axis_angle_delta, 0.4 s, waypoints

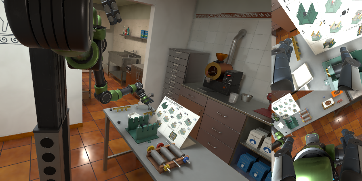R 181 -246 1695, 43 0 -90, -2 -100 -1, 126, tips 0 -75 146, 12 74 147, -12 74 147. L 591 418 1038, 71 17 -68, -6 -95 -30, 126, tips 0 75 145, 12 -74 147, -12 -74 147. Base. Camera 158 -865 1666, 19 92 -34, 98 -16 10

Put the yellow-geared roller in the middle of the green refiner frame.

right position: 0.0 -0.1 0.0
left position: -1.0 -5.6 0.2; rotation: 0.17 0.60 -0.78 7.7; gripper: 10.3; thumb: 0.0 -1.5 0.0; index: 0.0 1.6 0.0; middle: 0.0 1.6 0.0
base: 0.0 0.0 0.0
